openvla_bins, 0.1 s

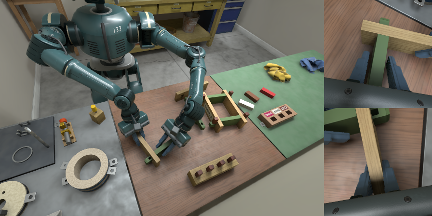R -91 141 652, 20 83 52, -77 46 -44, 17. L 0 170 629, -57 76 31, -62 -64 44, 32. Base. Camera 634, 8 -62 -78

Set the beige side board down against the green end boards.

128 128 128 128 128 128 1 128 128 128 128 128 128 81 128 128 128
